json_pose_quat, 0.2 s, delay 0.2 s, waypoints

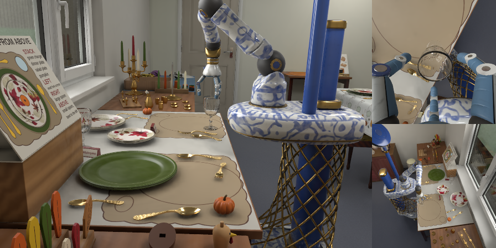R 278 -283 181, 0 0 -100, -98 19 0, 104, tips 0 -59 147, 52 30 146, -52 30 147. Base. Camera 406 1384 457, 0 -97 -25, -100 0 2
{"arm": {"position": [0.278, -0.283, 0.181], "rotation": [0.001, -0.638, 0.770, 0.001], "gripper": 0.104, "thumb": [0.000, -0.059, 0.147], "index": [0.052, 0.030, 0.146], "middle": [-0.052, 0.030, 0.147]}, "base": [0.000, 0.000, 0.000]}

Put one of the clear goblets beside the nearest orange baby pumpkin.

{"arm": {"position": [0.277, -0.283, 0.129], "rotation": [0.001, -0.638, 0.770, 0.000], "gripper": 0.100, "thumb": [0.000, -0.060, 0.147], "index": [0.048, 0.028, 0.147], "middle": [-0.049, 0.029, 0.147]}, "base": [-0.001, 0.001, 0.000]}
